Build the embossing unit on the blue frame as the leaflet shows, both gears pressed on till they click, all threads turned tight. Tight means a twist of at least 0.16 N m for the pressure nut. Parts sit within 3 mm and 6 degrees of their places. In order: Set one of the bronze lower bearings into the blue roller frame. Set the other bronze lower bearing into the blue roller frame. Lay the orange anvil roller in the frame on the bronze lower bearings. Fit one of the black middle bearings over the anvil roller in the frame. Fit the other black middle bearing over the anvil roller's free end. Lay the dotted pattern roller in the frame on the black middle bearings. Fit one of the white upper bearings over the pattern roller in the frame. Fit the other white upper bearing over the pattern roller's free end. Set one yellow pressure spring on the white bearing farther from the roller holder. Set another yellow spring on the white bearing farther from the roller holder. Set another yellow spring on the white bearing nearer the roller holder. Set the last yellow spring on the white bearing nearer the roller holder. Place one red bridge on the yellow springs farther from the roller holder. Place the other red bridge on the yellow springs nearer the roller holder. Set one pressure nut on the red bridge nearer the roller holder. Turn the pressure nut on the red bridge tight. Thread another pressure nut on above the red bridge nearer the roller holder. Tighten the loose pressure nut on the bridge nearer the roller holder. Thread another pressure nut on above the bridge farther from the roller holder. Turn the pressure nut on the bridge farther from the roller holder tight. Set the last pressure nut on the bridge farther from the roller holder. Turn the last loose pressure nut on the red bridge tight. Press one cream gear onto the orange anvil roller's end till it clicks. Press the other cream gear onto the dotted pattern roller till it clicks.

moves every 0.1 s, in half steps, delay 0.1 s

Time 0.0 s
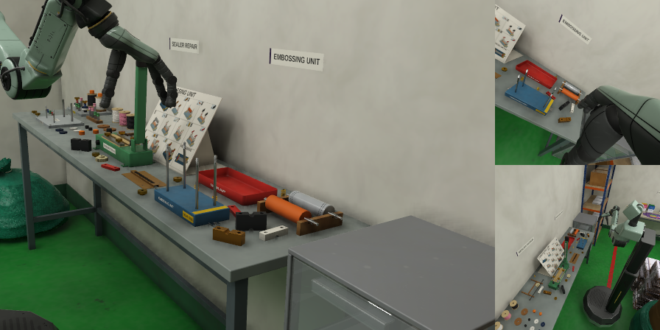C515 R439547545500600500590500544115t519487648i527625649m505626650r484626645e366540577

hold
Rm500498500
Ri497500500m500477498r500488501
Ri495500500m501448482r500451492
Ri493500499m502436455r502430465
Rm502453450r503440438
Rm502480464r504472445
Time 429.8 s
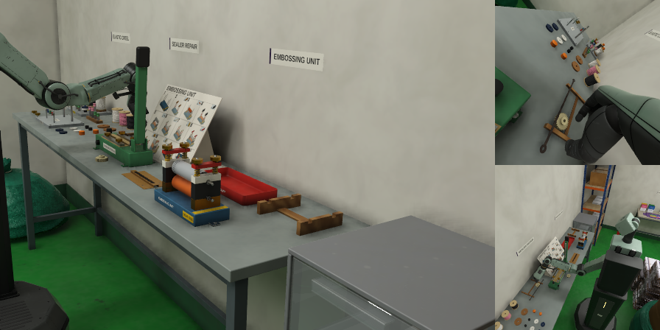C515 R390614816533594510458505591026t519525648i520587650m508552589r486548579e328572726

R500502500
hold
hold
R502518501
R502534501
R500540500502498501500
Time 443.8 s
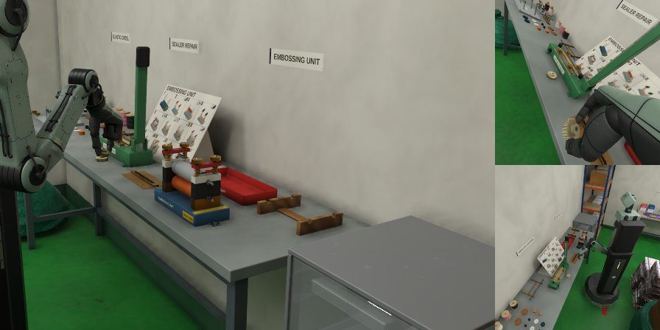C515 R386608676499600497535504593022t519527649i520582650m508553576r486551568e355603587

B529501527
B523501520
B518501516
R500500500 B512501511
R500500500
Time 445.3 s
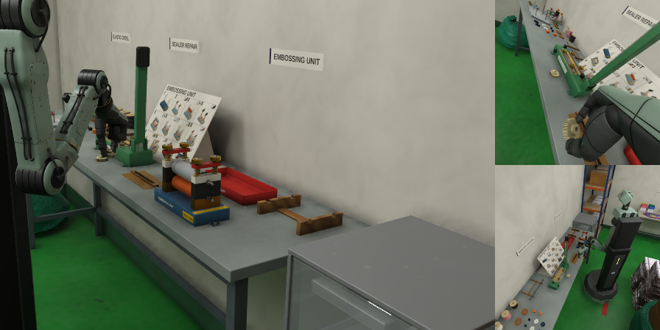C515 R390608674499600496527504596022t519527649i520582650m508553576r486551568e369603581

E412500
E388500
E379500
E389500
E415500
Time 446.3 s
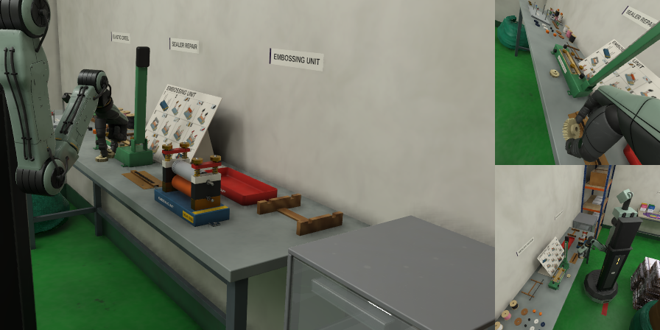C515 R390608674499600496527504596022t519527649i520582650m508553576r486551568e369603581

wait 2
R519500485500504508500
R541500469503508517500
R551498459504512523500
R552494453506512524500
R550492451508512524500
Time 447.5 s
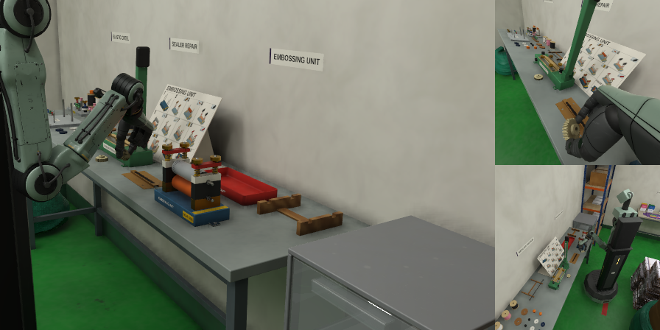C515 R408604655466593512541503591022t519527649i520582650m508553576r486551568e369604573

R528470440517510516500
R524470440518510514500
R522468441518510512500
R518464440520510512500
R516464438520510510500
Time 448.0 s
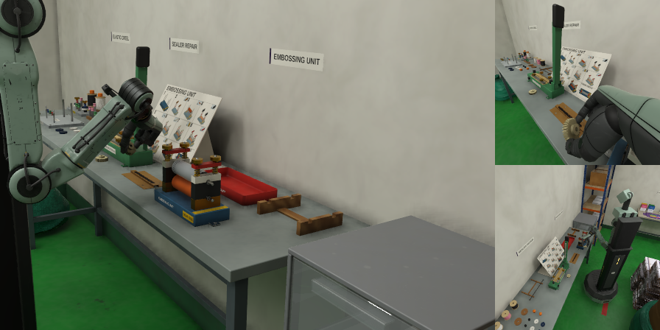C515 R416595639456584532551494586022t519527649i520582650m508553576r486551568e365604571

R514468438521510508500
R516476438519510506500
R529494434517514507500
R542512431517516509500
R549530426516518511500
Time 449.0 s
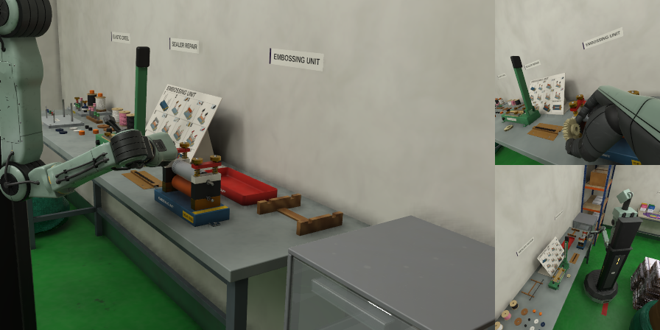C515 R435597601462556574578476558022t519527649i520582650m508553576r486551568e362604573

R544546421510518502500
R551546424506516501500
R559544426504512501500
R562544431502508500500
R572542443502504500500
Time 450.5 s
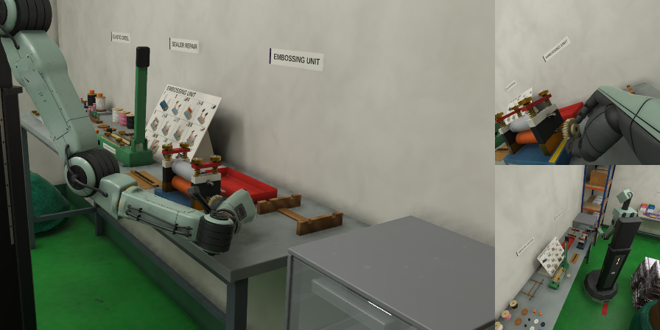C515 R486618576458535584581473552022t519527649i520582650m508553576r486551568e412590548

R493500513
hold
hold
hold
R497500504
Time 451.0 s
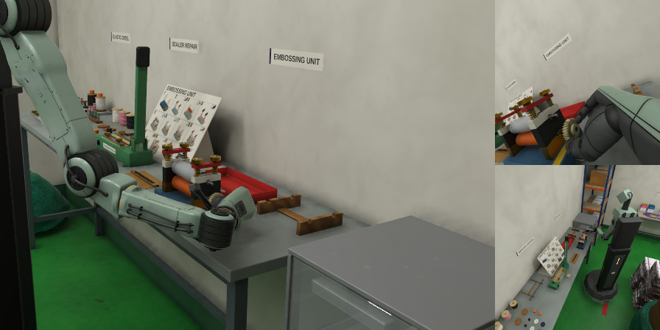C515 R485618579458536583581474552022t519527649i520582650m508553576r486551568e411591550

R495502507500498500500
R494504509
R496504507502498500500
R496502509502498500500
R494500509500498500500
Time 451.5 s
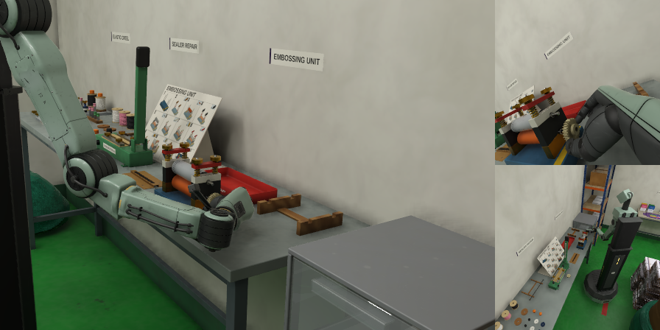C515 R484619581457535583580473553022t519527649i520582650m508553576r486551568e410592551

R492502509
R494500509
R494500509
R494500509
R495500507
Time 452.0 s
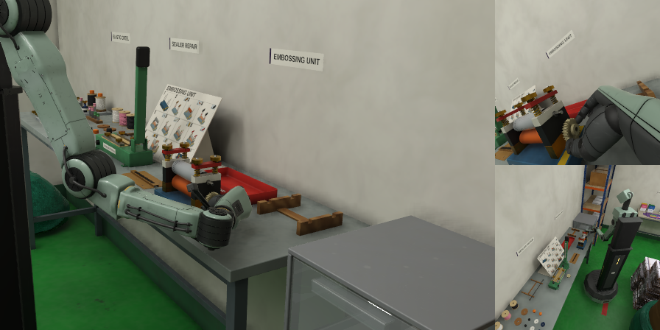C515 R482619584456535583580473554022t519527649i520582650m508553576r486551568e408593553

hold
hold
hold
R496500507t502524494i504479495r500501500
R491500515t503536488i506467488m500500501
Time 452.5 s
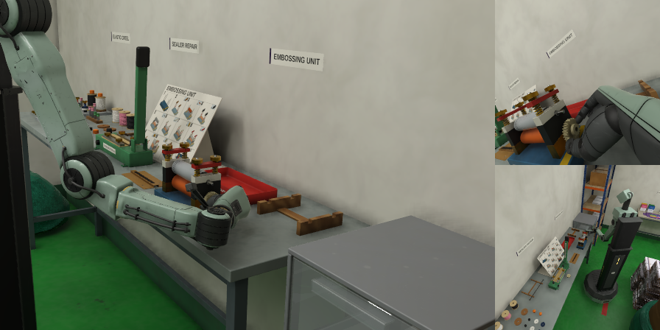C515 R481619584456535583580473554022t519527649i520582650m508553576r486551568e407593553

R488500518t504541485i507463485
R489500516t505541485i506461484m500501500
R489500516
R486500520i507461485
R483500525
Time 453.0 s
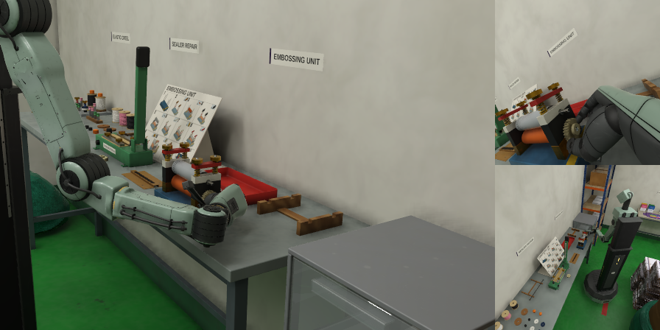C515 R479619588457535583580473553021t517528648i520582650m508554576r486552568e404595556

R480500529
R480500529
hold
R488500520
R494500509
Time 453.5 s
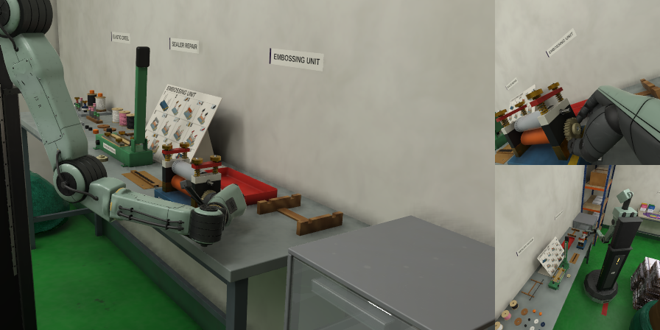C515 R479619588458535584581474552020t515529648i520582650m508554576r486552568e402596556

R500500500
R505500493
R504500491
R504498493
R501498494
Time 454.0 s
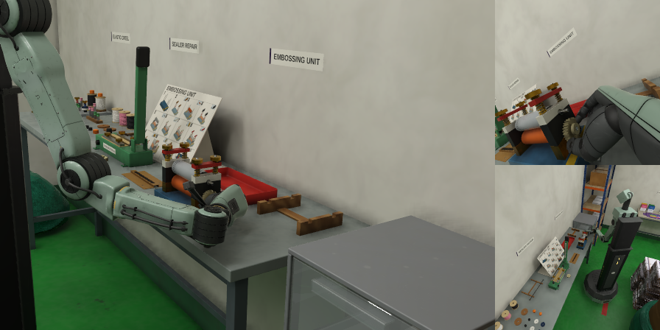C515 R480619588456535583580474554020t517528648i521581650m508554576r486552568e405595555

R501498496
hold
hold
R500498498
R500500500t504531491i504470490
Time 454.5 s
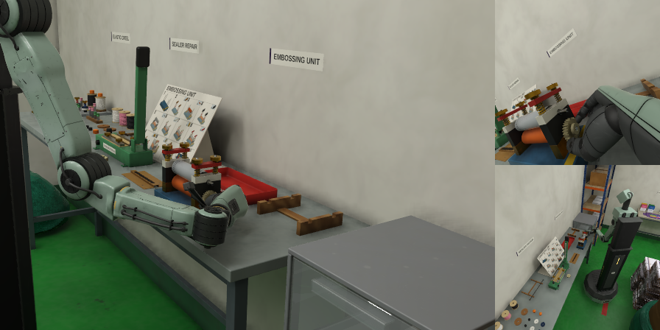C515 R480619587456535583580473553020t517528648i521581650m508554576r486552568e405595555

Rt501511498i501489498
R502498500t500499500i500501500
hold
R500500500i500501500
Rt500501500
Rt500498500i500502500
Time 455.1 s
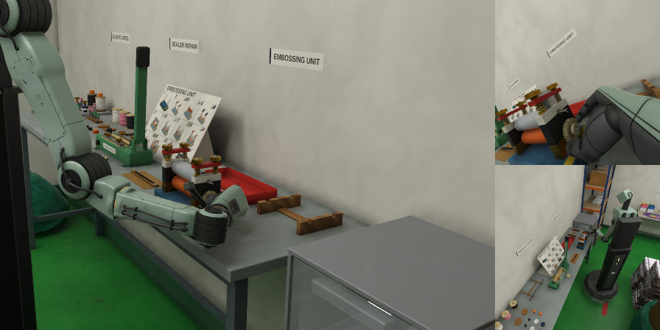C515 R480619587456535583580473554025t517525649i521584650m508554576r486552568e405595555

Rt501494500i500507500m500499504r500499503
Rt502491499i499511499m500498508r500499506
Rt502493500i499509500m500498509r500499506
Rt501497500i499504500m500499508r500499506
Rt501500500m500500506r500499505
Rr500498505
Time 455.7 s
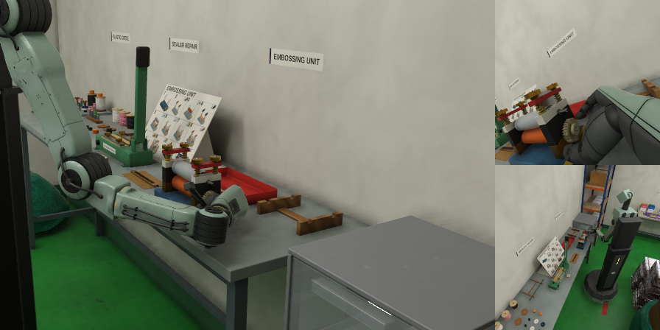C515 R480619587456535583580473554038t519517648i520595650m508552586r486550574e405594555

hold
hold
R513490476r500500501
R525478454
R537470448498498498500
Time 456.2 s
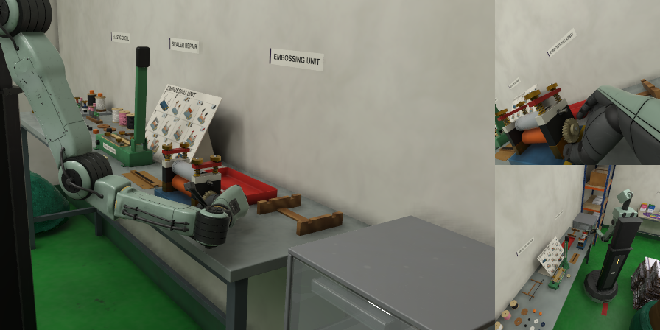C515 R481618585456535583580473554037t520518648i520594650m508552589r486548579e407594554

R542466461495494495500
R544460503488488489500
R542458545485482485500
R541458573483478480500
R538456587482478478500
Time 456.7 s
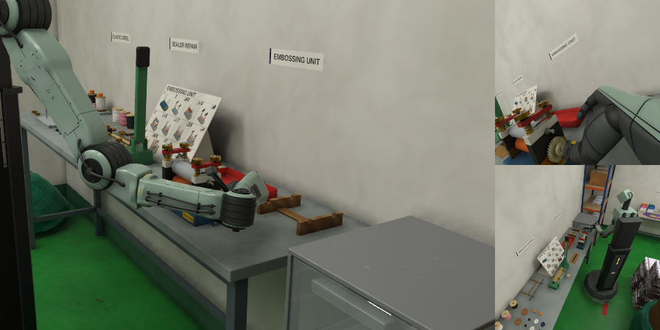C515 R492609581452544576573472562037t519518648i520594650m508552589r486549580e421585549

R533456592482478476500
R526456595485478475500
R513460598487480475500
R503464600489480473500
R490468602489480471500
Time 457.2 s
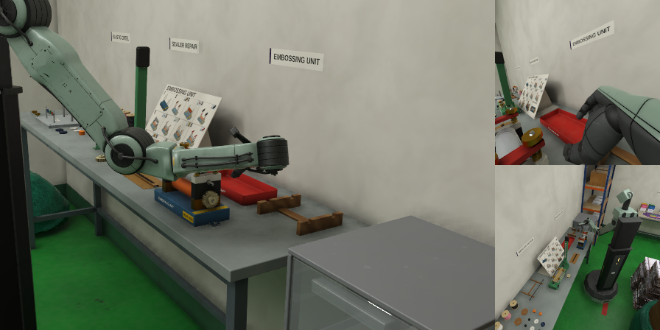C515 R500598606450566556550469581037t519518648i520594650m508552589r486549580e432579561

R480470600491480472500
R472472601493482472500
R466474599493482472500
R457478595496482471500
R447480592498482471500
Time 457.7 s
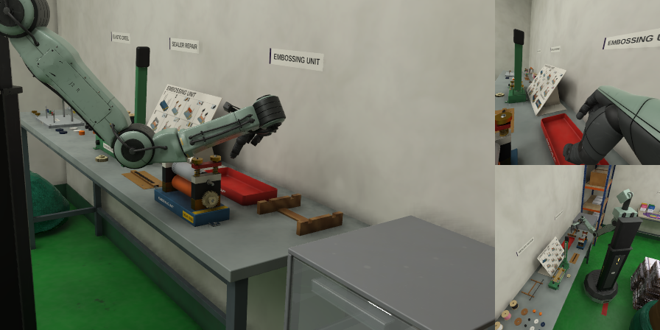C515 R494591634462583540525467591037t519518648i520594650m508552589r486549580e432580576

R440482588497482473500
R434484585499482473500
R429490580501482476500
R426498575500482480500
R421510570499482484500
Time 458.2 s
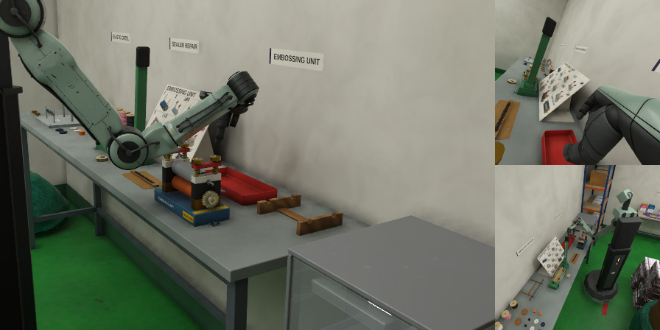C515 R478587658479592533499466594037t519518648i520594650m508552589r486549580e423585588

R418518565498482487500
R415524559498482487500
R414526554498482487500
R410524552498480489500
R407524547498480489500
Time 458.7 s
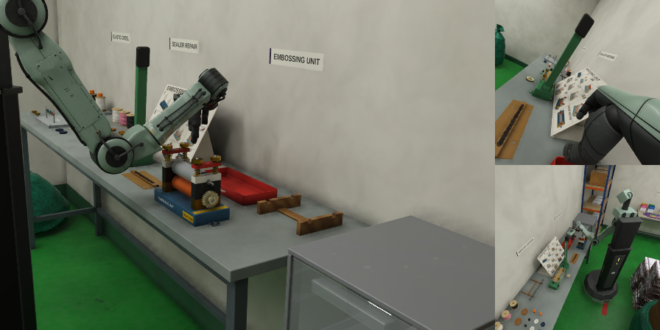C515 R455592675488595528478470593037t519518648i520594650m508552589r486549580e410591596

R404524542500482488500
R403522538500480488500
R400522531500480488500
R399522527500480488500
R399520525500480488500
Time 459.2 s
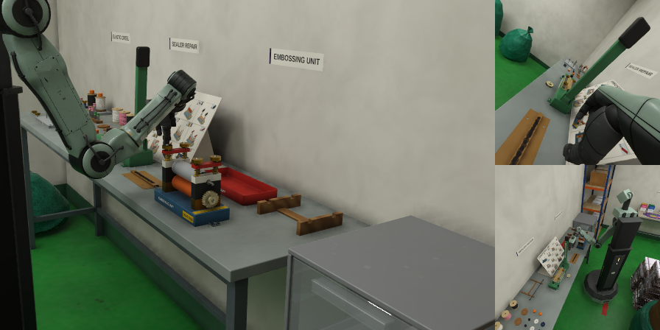C515 R429599687495597525457475587037t519518648i520594650m508552589r486549580e396596598

R401518525500478488500
R406522533500478490500
R414524544498476491500
R418526555498476491500
R420526564498476491500
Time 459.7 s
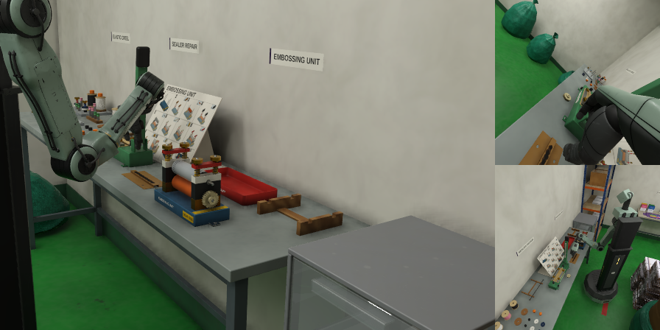C515 R402605695501597523437483576037t519518648i520594650m508552589r486549580e385598600

R423526569502476490500
R427522571506476489500
R429520574509476485500
R429520574513476484500
R430522574513478486500
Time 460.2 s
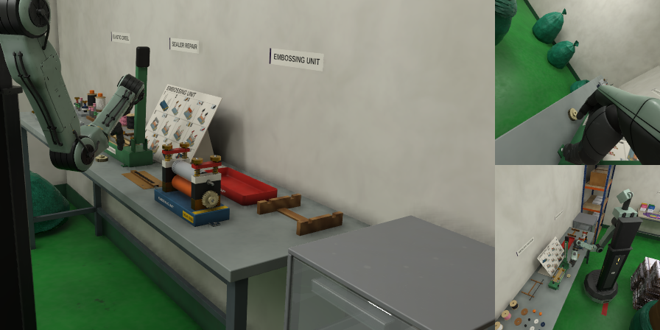C515 R381612714507596526420490559037t519518648i520594650m508552589r486549580e380594612

R435528571511480486500
R447528561507482487500
R462528548504486491500
R480516527503492494500
hold
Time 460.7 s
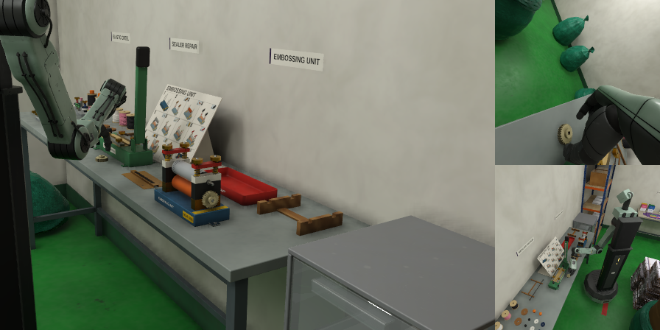C515 R365619732514593534410498543037t519518648i520594650m508552589r486549580e374589623

hold
hold
hold
hold
R503516505
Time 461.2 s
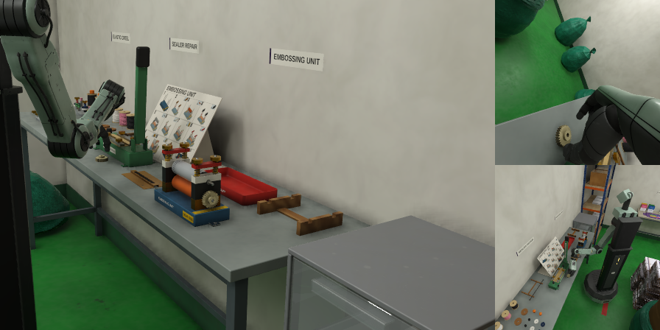C515 R364620733514593535409498542037t519518648i520594650m508552589r486549580e374589623

R506530511
R508536514500502500500
R508534514
R506530511
R505522507
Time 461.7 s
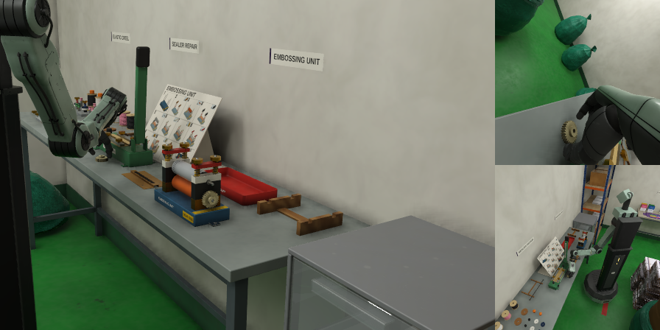C515 R366627736514593534410498543037t519518648i520594650m508552589r486549580e374589624

R502514502
hold
R500504500
hold
Rt501501501i500498500
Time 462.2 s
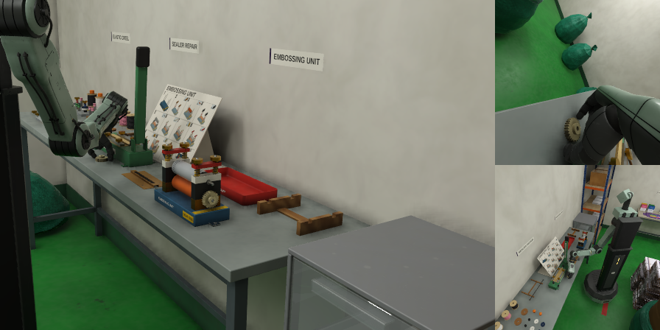C515 R366630737515593535410498543037t519517648i520594650m508552589r486549580e375588625

Rt500505501i500495500
R500502500i500495500
Rt500505500i500495500
Rt501505500i500495500
Rt501505500i500495500
Rt501505500i500495500
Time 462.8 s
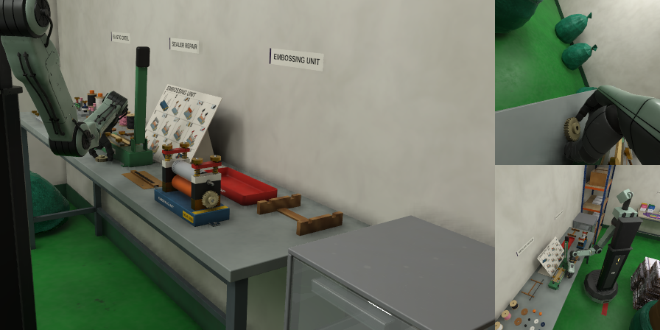C515 R366630737515593535410498543030t518521649i520588650m508552589r486549580e375588625

Rt501506500i500495500
Rt501506500i500495500
Rt501507500i500494500
Rt502507499i501494499r500500499
Rt502513497i502488497m500500497r500500497
Rt503520495i503482495m500500496r500500496
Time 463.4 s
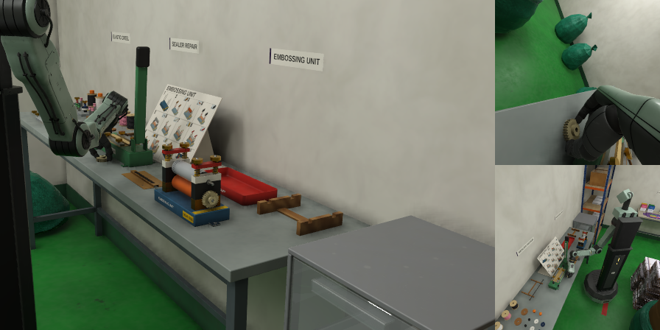C515 R366630737515593535410498543023t518525650i520582651m508552589r486549580e375588625

hold
Rt503521495i503482495m500500496r500500497
Rm500500496r500500497
R500500500m500500496r500500497
R500484498t503520496m500500496r500501497
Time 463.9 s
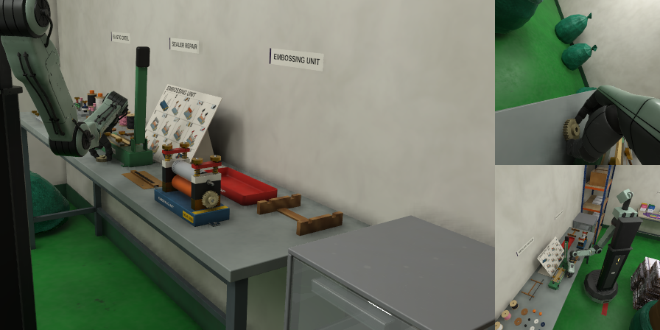C515 R366630737515593535410498543022t518526649i521581650m508552583r486549574e375588625

R500460498500500502500t503518496i502483495m500500496r500501497
R503444484501502504500t502513498i501488497r500501497
R506442460500506510500t501510499i500491498m500501497r500501497
R507454432501508516500t501512498i501489498r500501497
R511468411500510520500t501514497i501487497m500501498r500501498
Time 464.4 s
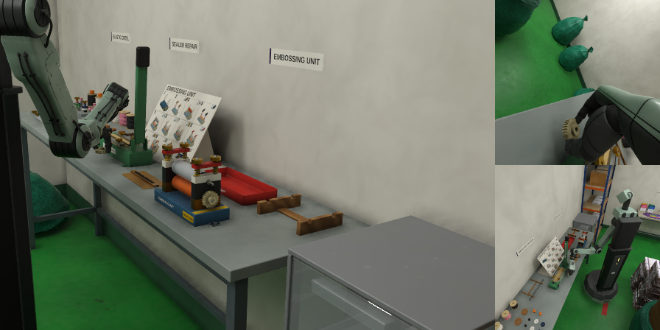C515 R367620733512593535411494545023t519526649i520582650m508553578r486550570e375590622

R524480407499514524500t501516497i502485497m500501499r500501499
R541482414497518524500t501517497i502483496
R562484424493522525500t501519496i503481495
R578484434491524527500t501520496
R588484436493524527500
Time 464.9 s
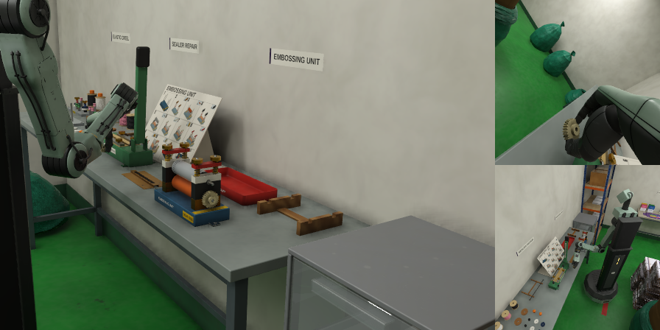C515 R376613710496594534422477558023t519526649i520582650m508554576r486551568e378598603

R587482431493526525500
R582478426493526525500
R578476424495526526500
R573476419497526528500
R566474415497526528500
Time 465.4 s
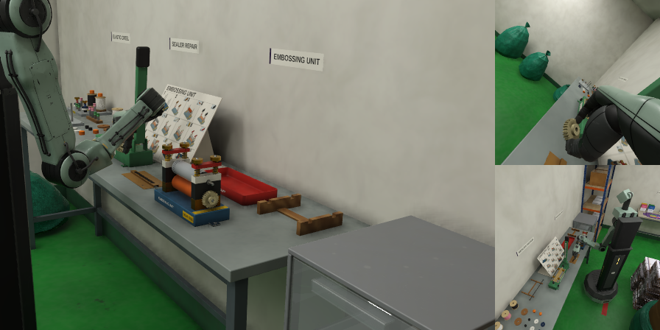C515 R398607691481593532446463575023t518526649i520582650m508554576r486551568e382601591

R560470410497526526500
R553470406499524526500
R551470406501526525500
R549472406502526521500
R546474401502526519500
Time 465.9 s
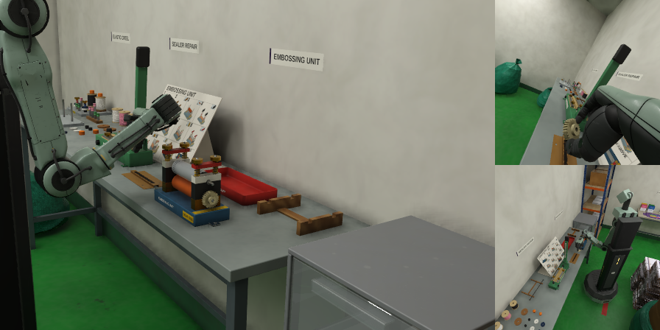C515 R414598666466586539477453585022t518526649i520582650m508554576r486551568e379603579

R544474401503528517500
R536476401503530515500
R527476403505528515500
R524480407507528518500
R526486407506528520500
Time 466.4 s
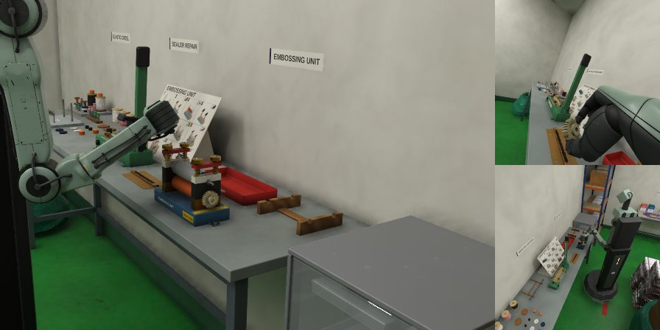C515 R424591640466578552508447584022t518526649i520582650m508554576r486551568e372604572

R528496412508524522500
R531504416510522524500
R535510417511524527500
R535514413511524525500
R536518409514524523500
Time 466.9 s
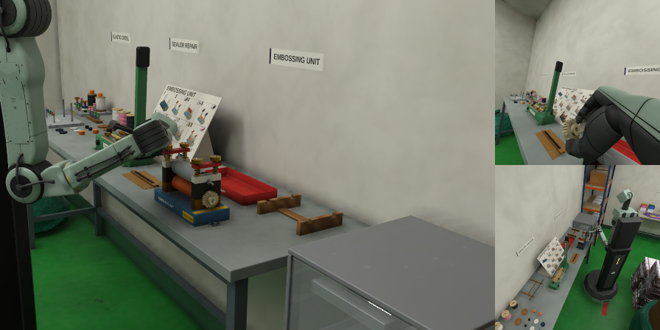C515 R433589616465565568540444573022t518526649i520582650m508554576r486551568e367604571

R541522404515526519500
R544526403513528515500
R545530405510526510500
R547536407509524508500
R546538409507524507500
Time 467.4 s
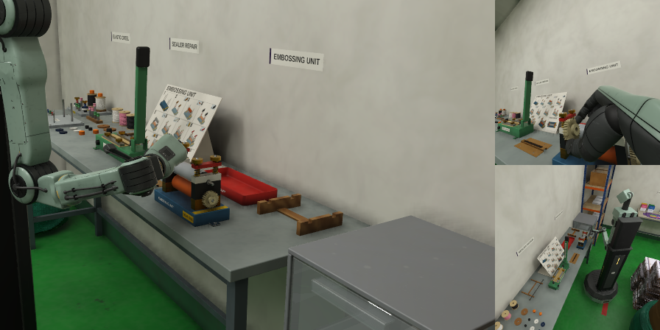C515 R444595591475549583564444552022t518526649i520582650m508554576r486551568e370604569

R553540419505520507500
R563540429505512505500
R573536451505502507500
R582528475505492507500
R585520492507488507500
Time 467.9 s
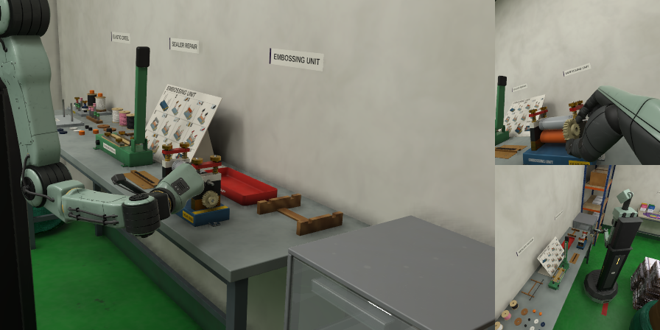C515 R460605571483541590574446539022t518526649i520582650m508554576r486551568e382602559

R583512504504488509500
R579508511504488509500
R570504518505488507500
R557500530503490507500
R536498536501494504500
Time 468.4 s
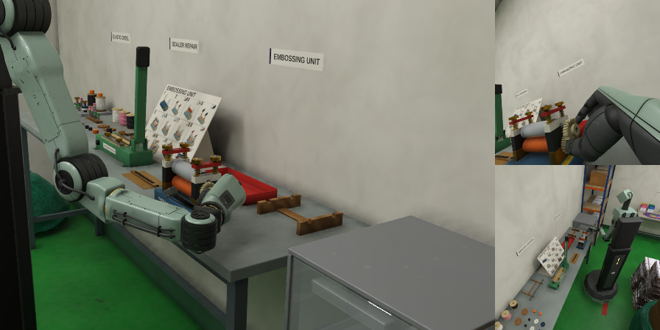C515 R481608572469533589573449545022t518526649i520582650m508554576r486551568e407593548

R508498532500498502500
R493498523500500500500t502517496i502483495
R494498511500500500500t502515497i502485496
Rt502510499i502490498r500501499
Ri501491498
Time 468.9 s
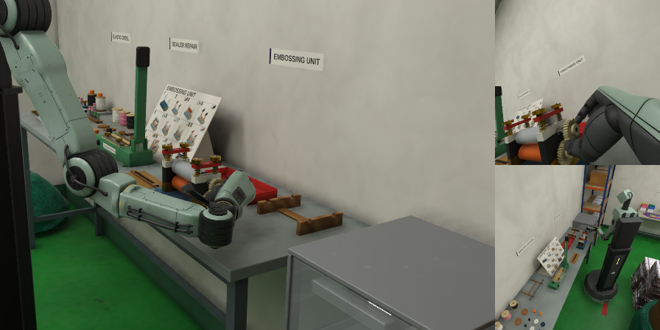C515 R485607579464532588572450547023t518526649i520581650m508554576r486551568e410591550

Rt501510498
R498500502
R495500505
R494500509
R496498509
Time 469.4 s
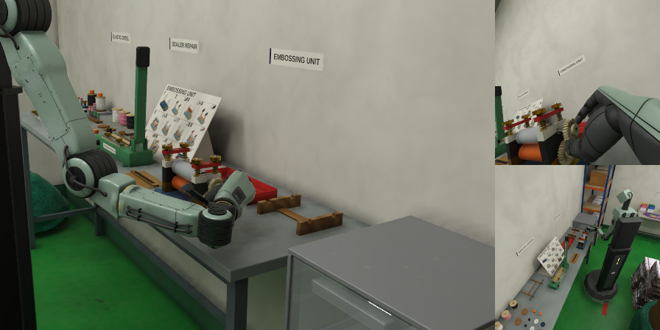C515 R484607580465532588573450547024t519525649i520582650m508554576r486552567e410592551

R496498509
R494500509
R492500509
R494500509
R494500509
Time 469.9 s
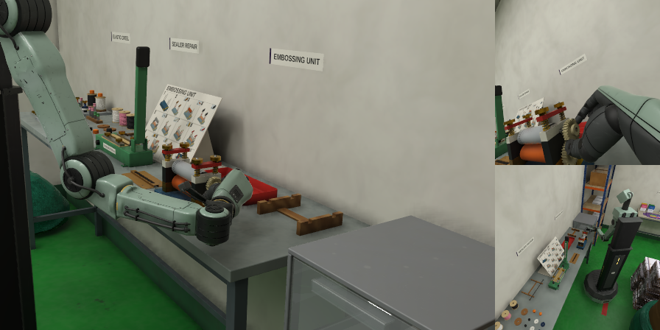C515 R483607583464532588573450547024t519525649i520582650m508554576r486552567e407593552

R495500507
R495500505
R497500504
hold
hold
